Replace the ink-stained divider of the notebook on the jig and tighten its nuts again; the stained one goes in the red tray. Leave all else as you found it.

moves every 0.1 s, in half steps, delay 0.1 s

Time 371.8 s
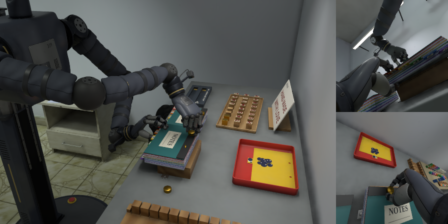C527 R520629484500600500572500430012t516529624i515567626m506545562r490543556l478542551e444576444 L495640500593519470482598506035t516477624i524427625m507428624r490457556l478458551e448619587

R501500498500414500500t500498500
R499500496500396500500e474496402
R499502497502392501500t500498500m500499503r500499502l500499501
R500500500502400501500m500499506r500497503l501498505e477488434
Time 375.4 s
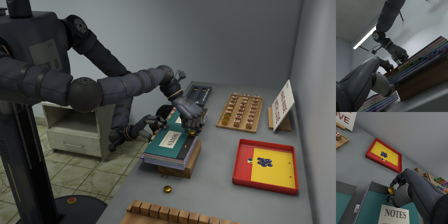C527 R520630484500600500590500457015t515526624i515568626m507544564r490541557l478540552e444574437 L495640500593519470482598506035t516477624i524427625m507428624r490457556l478458551e448619587

R500498500502398501500i500501500m500500501r500500501l501500501
R502500501503408499500m500500504r500500502e484486451
R502498501503416499500l500500502
R503498497503422499500m500500505r500500502l500500503
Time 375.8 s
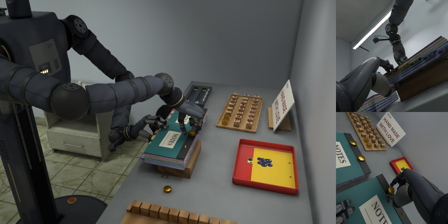C527 R520630484500600500594500535015t515526624i515569626m507544567r490540559l478540553e439571421 L495640500593519470482598506035t516477624i524427625m507427624r490457556l478458551e448619587

R501498498502426501500m499500505r500501504l500500503
R501500498500430500500m499500505r500500504l500500503
R502500501500428500500m500500502r500500504
R502502501500424500500i500497499m500500503r500499504l501499503
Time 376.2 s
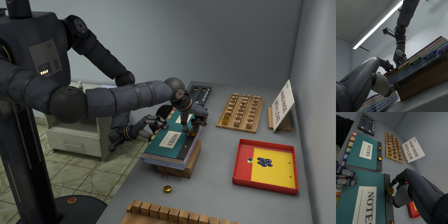C527 R520629483499600500563500578016t515525624i515569626m506543572r490541563l478540557e439575424 L495640500593519470482598506035t516477624i524427625m507427624r490457556l478458551e448619588

R500500500501440498500t500504501i500493500
R500500500501470498500i500494500
Rt500504500i500495500
R500500500500502500500t500504499i500496499m500500499
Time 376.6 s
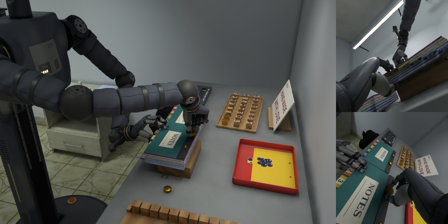C527 R520629484500600501540500592012t515527625i515565626m506543575r490540566l479539559e441576430 L495640500593519470482598506035t516477624i524427625m507427624r490457556l478458551e448619587

R500502500500518500500t501510497i502490497m500500497r500501498l500500498
R501502498500538500500t502517495i503484494r500500497e490490463
R501500498500556500500m500500497l501500497
R501500498500566500500t502518494i502483494m500500497r500500497
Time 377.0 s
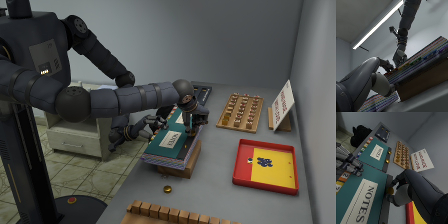C527 R520630484500600500561500579009t514529624i516563625m506543572r490540563l479539557e439574424 L495640500593519470482598506035t516477624i524427625m507428624r490457556l478458551e448619587

R500500500500570500500t502515496i501486496m500500497r500500497l501501498e490482472
R500500500500574500500t502510498i501491498m500500497l500500498e492504487
R500500500502576501500t502508498m500500497r500500497l500500498
R500500500502582501500m500500497l500500498
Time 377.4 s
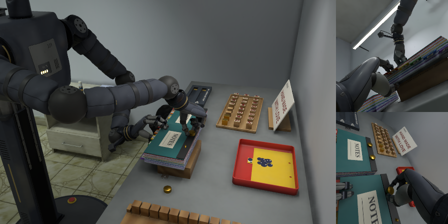C527 R520630484500600501593500537009t514529624i515564626m507544568r491540560l479540555e438573421 L495640500593519470482598506035t516477624i524427625m507428624r490457556l478458551e448619587

R500500500500592500500t503510497i502488496m500500497r500500497l500501498
R500500500500598500500t503512497i502485496m500500497r499501498l500501498
R499500502500598500500t503514496i502484495
R499500502497594501500t503516495i502483494m500501498r500501499l500501499
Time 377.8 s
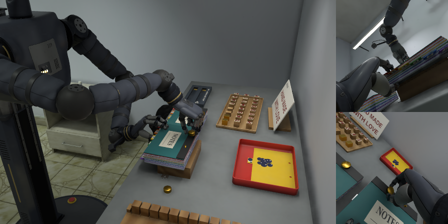C527 R520630484501600501595500469009t514529624i516564626m507544564r490541558l479541552e442575431 L495640500593519470482598506035t516477624i524427625m507428624r490457556l478458551e448619587

R499500502497584501500t504517495i503482493r500501499l500501499e520498584
R497500501499566502500i503482494
R497498501500538500500m500501499r500501499
hold
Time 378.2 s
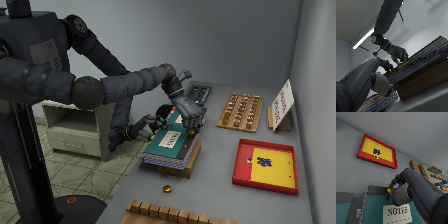C527 R520630484501600500570499429009t514530624i516564626m507545563r490542557l478542551e445575444 L495640500593519470482598506035t516477624i524427625m507428624r490457556l478458551e448619587

R498500499499502502500
Rt504516496r499501499
hold
Rt503510498i501488497
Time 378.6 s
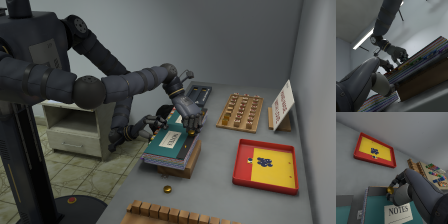C527 R520630483501600500570499428010t515530624i516564626m507545562r490542556l478542551e445575445 L495640500593519470482598506035t516477624i524427625m507428624r490457556l478458551e448619587

Rt502506499i500491498
Rt501504499i500494498
Rt500501499i501498499
R499500502500502500500t500499500i501500500
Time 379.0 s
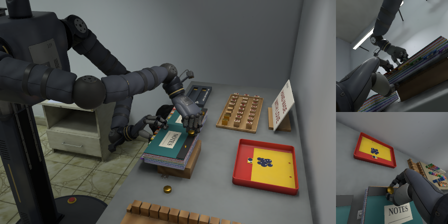C527 R520630484501600500570499428011t516529624i515565626m507545562r490543556l478542551e445575445 L495640500593519470482598506035t516477624i524427625m507428624r490457556l478458551e448619587

R500500500500500500500t500498500i501501500
R500500500500488500500t500497500i500502500
R500500500502448501500t500497500i500502500 Lt507450472
R501500498502410501500e482494409
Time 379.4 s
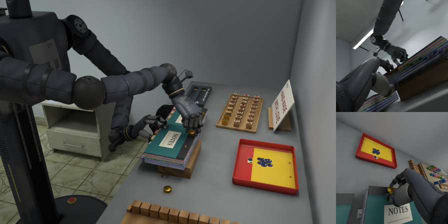C527 R520630484501600500575500434015t515527624i516568626m507545562r490543556l478542551e445575444 L495640500593519470482598506035t516477624i524427625m507428624r490457556l478458551e448619587

R499500496500394500500m500500501r500500501
R499500496500392500500m500499505r501497503l500500503
R500500500500402500500m500499506r500498506l500499504e481488442 Li497526492
R503500499503412499500m500500506r500499504
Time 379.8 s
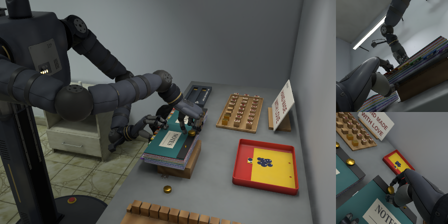C527 R520630484499600500600501504016t515526624i516568626m507545565r490541558l478542553e440574426 L495640500593519470482598506035t516477624i524427625m507427624r490457556l478458551e448619588

R503498499503420499500i499500499m500500506r500500503l501497504e491494476
R501500496502424501500m500500502r500500502l501498504
R503498499502426501500m500500502r500500502
R502500501502426501500m499500502r500500502
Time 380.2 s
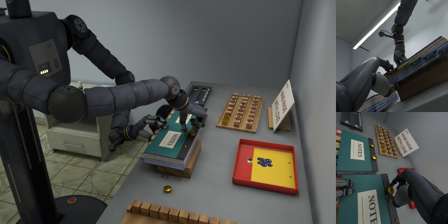C527 R520630484499600500581501559016t515525624i515568625m507544571r490540562l479539558e438573421 L495640500593519470482598506035t516477624i524427625m507427624r490457556l478458551e448619587

R500502500501424498500r500500502l500500501
R501500498501432498500t500505500i500496500m500499503r500500503l500500501
R500500500500458500500
R500500500
